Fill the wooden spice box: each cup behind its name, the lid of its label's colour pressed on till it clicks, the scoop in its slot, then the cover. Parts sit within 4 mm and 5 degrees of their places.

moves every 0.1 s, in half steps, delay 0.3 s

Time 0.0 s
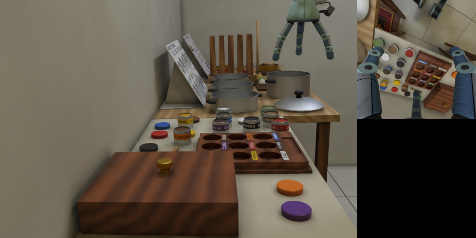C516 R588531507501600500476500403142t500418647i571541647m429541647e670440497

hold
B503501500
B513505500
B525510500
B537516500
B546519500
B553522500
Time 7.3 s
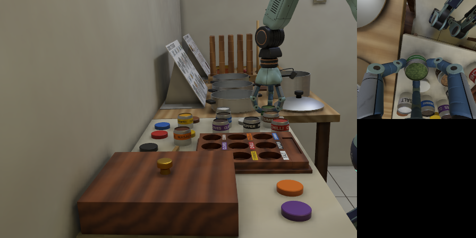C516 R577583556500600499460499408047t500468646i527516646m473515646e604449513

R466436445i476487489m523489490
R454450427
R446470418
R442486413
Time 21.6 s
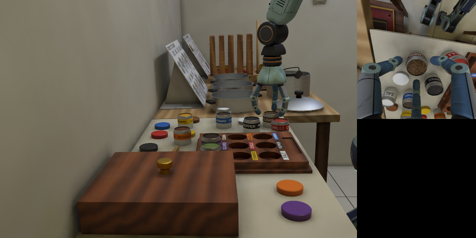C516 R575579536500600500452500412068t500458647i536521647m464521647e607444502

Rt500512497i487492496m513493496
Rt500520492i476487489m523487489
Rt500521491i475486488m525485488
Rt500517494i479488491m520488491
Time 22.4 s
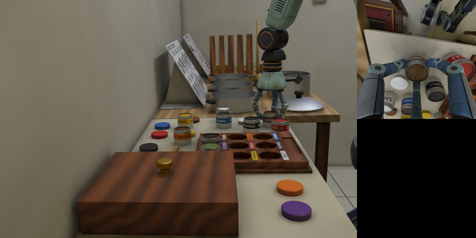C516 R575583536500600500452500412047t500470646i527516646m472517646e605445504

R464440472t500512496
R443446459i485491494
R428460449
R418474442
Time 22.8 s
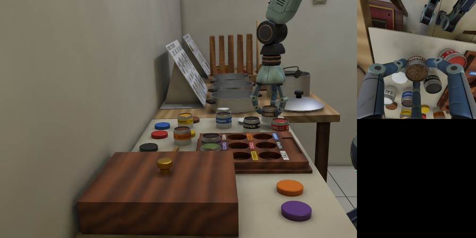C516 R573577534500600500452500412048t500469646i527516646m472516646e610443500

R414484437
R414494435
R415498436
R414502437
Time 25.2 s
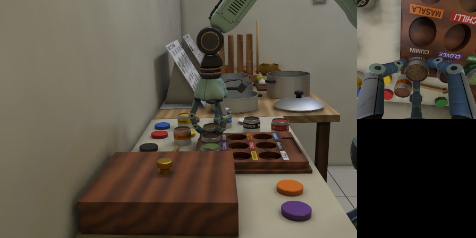C516 R521580496500600500452500412048t500469646i527516646m471517646e583456491

Rt500493500i505503500m495503500
Rt500495500i503502500m498502500
Rt500498500
hold
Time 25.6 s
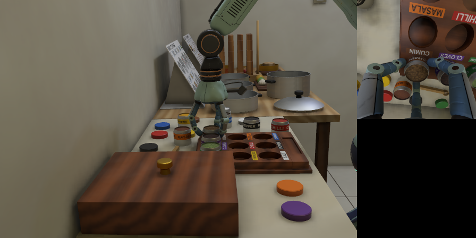C516 R521581496500600500452500412053t500467646i530517646m469518646e583457491

R500498500
R499486502
R497470508t500497500i503501500m497501500
R492452523
R486446541
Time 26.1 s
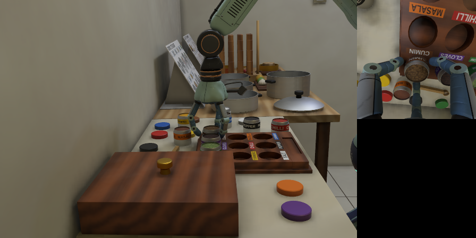C516 R521581496500600500452500412062t500461646i533520646m466520646e583457491

R478452564
R470464583
R467480591
R465490594
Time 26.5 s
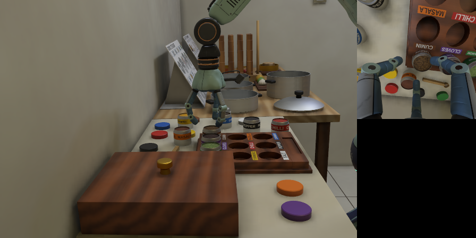C516 R519572501500600500452500412067t500458646i535520646m464521646e587454492

R467498595
R467502595
R466506593
R468512586
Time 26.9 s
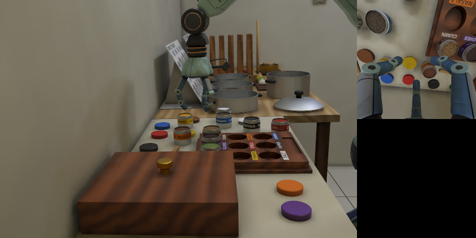C516 R513567517500600500452500412067t500458646i536520646m463521646e584458499

R477522566
R483528544
R491522521
R498514506
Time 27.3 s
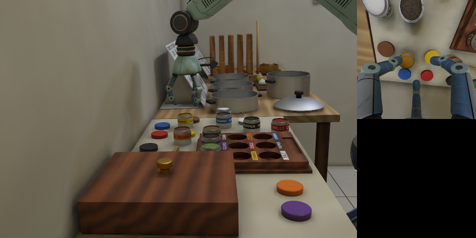C516 R505568540500600499452500412067t500458646i536520646m463521646e577467508

R500506500
hold
hold
R500514500
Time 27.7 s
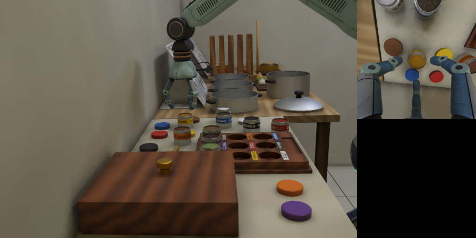C516 R503573546500600500452500412067t500458646i536520646m463521646e574472512

R500528500
R500540500
R498544499t500505500i495498500m505498500
R498536499t500503500i497498500m504498500
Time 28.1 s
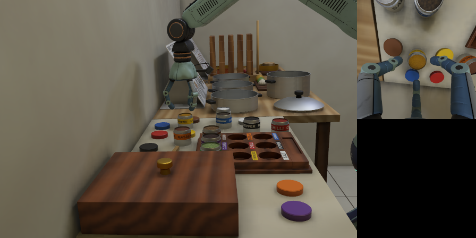C516 R503574546500600500452500412067t500458646i536520646m463521646e574472512

R500524500t500514497i482490495m518490495
Rt500504500i497498500m504498500
R500502500t500503501i502501501m499501501
Rt500508498i489494497m511494497
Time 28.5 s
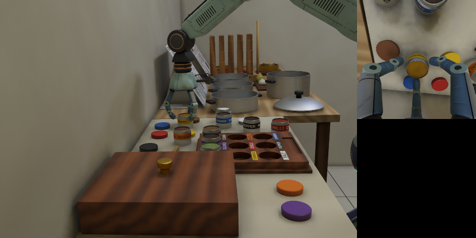C516 R503582546500600500452500412063t500461646i534520646m465520646e571476513

Rt500522492i472484487m528484487
Rt500531484i461478475m539477475
Rt500528487i465480479m535480479
R500496500t500524490i469483483m530483483
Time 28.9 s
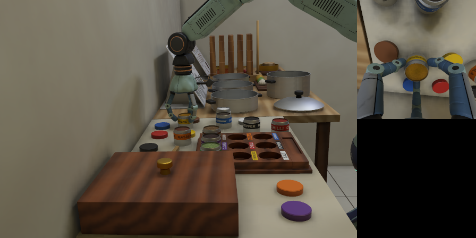C516 R503584546500600500452500412052t500466646i530517646m471517646e571476513

R501482498t500522491i471483485m528484485
R504464491t500521492i472484486m527485486
R511446472500496500500t500520493i473484487m526485487
R518438450500492500500i474485487
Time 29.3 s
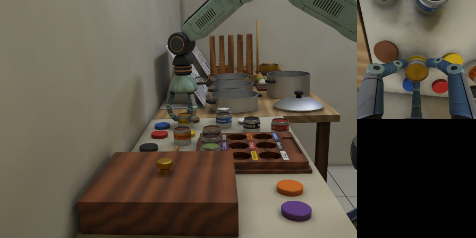C516 R503584546500600500452500412046t500469645i527516645m473515645e571476513

R525442428500490500500t500519493m525486488
R530454412498488499500i475486488m524487488
R534468403499486497500
R536480400499486497500t500518493i476486489m523487489
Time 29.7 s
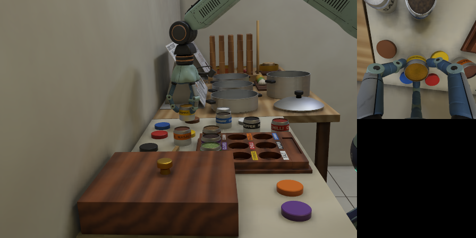C516 R505573540499600500455500411047t500468646i528515645m473515645e576468509

R536488397498486499500
R536492397498486499500
R537496398498486499500
R537498398498484499500
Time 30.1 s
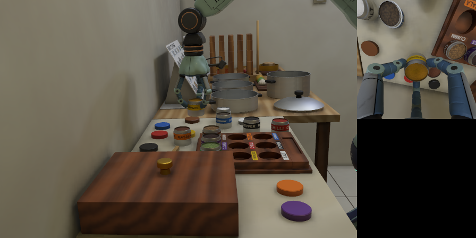C516 R511566522500600501462500407047t500468646i528515645m473515645e584457499

R536500397498484499500
R535502399500486500500
R537504398498486499500
R537506398498486499500
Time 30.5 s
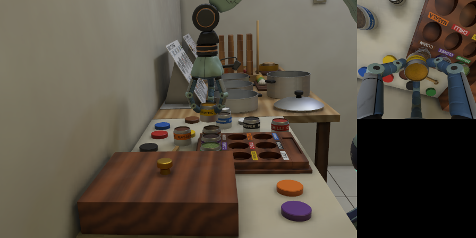C516 R519565500500600500472500404047t500468646i528515645m473515645e591451490

R535510401498486499500
R533516405498486499500
R524524425498490499500
R518530450498494499500
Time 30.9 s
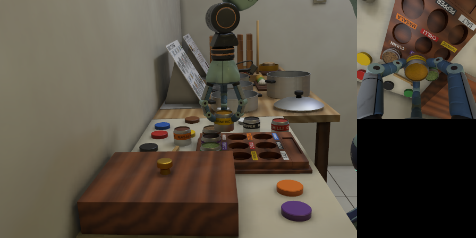C516 R528566475500600501485501401047t500468646i528515645m473515645e595448483

R510526473497496501500
R503516492
R500506500
hold
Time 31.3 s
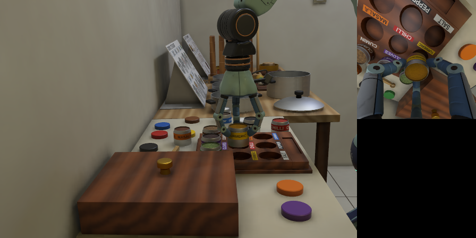C516 R534571458500600501492501400047t500468646i528515645m473515645e595448478

R500500500
hold
R500502500
R500510500
R498518499
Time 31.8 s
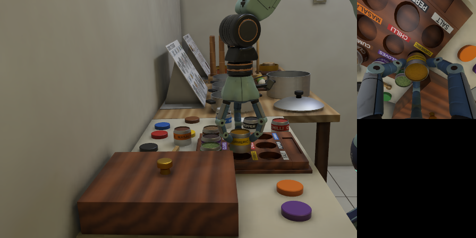C516 R534573457500600500493500400047t500468646i528515645m473515645e594449478

R498520499
R500522500
R500524500
R500524500t500514495i481489492m518490492
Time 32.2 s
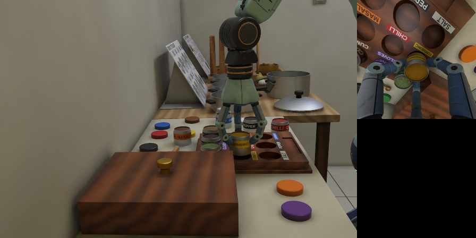C516 R534575457500600500493500400047t500468646i528515645m473515645e592450477

R500518500t500505499i493496498m506496498
R500508500t500499500i501500500m499500500
R500502500t500497500i503502500m498502500
Rt500496500i503502500m497502500
